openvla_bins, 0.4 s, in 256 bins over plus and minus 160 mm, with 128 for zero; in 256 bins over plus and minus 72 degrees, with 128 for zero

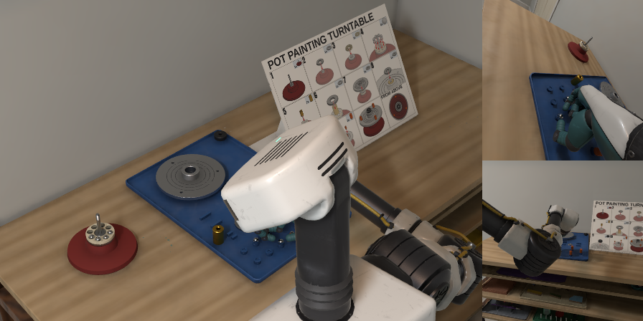R 83 171 1688, 0 79 62, -100 -1 1, 10, tips 17 29 106, 17 65 108, 6 43 74, -10 40 66, -21 39 59. Base. Camera 1930, 0 -79 -62

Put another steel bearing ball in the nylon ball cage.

128 131 131 128 128 128 26 128 128 128 128 128 128 128 128 128 128 128 128 128 128 128 128 128 128
